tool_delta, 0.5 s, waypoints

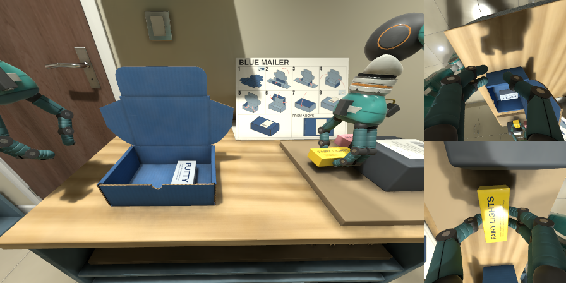R 302 212 284, -7 100 -7, 9 -7 -99, 37, tips 0 -28 145, 12 26 146, -12 26 146. L -307 150 230, 25 97 1, 24 -7 97, 26, tips 0 22 145, 12 -21 147, -12 -20 147. Base. Head 0 31. Camera 275, 0 52 85, 100 0 0

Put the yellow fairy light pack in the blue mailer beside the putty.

R462507429502499528485t500509498i500494498m500494499 L500500500500500500501t500499500i500500500m500500500 B500500500 E501500
